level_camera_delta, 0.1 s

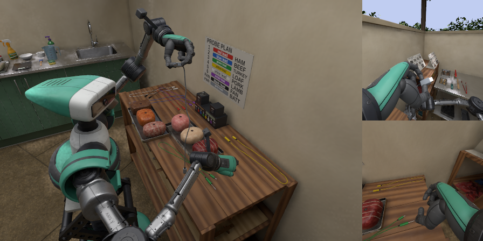R 171 666 631, 0 81 59, 100 3 -5, 11, tips 18 28 106, 18 66 107, 6 44 74, -10 40 66, -21 39 60. L -4 246 629, 2 67 -74, -88 36 30, 5, tips 22 -32 106, 21 -59 109, 6 -45 63, -10 -43 56, -22 -42 51. Base. Camera 905, 0 57 82, 100 0 0

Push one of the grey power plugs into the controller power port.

R500500500500500500501t500500500i500500500m500500500r500500500l500500500 L500500500500500500495t502488494i500512493m500501500r500500500l501501500 B500500500
